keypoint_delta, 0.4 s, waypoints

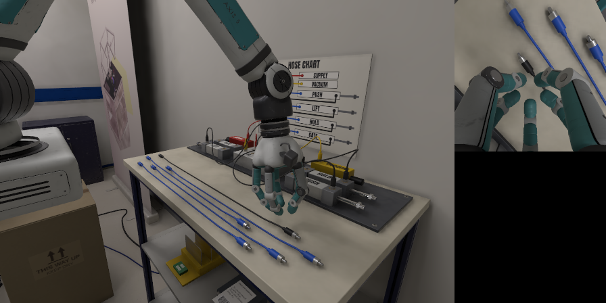R 117 265 456, 13 98 -16, -60 20 77, 27, tips 0 -22 147, 21 -7 146, 13 18 146, -13 17 146, -21 -7 146. Base. Camera 324, 0 30 95, 100 1 0

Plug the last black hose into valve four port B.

R508521483503500497497502503t500500499i500500500m500501500r500500500l500500500 B500500500
